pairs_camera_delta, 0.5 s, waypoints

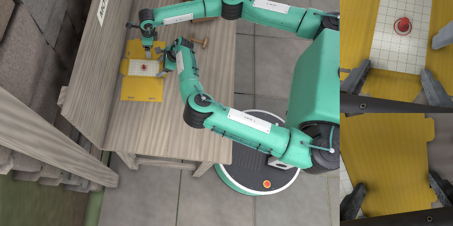R -105 -335 1339, -3 36 93, 4 -93 36, 98. L -50 -227 1296, -52 27 81, 5 -94 35, 80. Base. Camera 1154, 2 -35 -94

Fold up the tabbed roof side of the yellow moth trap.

R: position x=-1 y=+2 z=-12 rotation rx=-0.9 ry=+0.5 rz=+0.2 grip=-1 | L: position x=-1 y=+2 z=+6 rotation rx=-0.4 ry=+0.3 rz=-0.1 grip=+1 | base forward=+0 left=+0 turn_left=+0.0
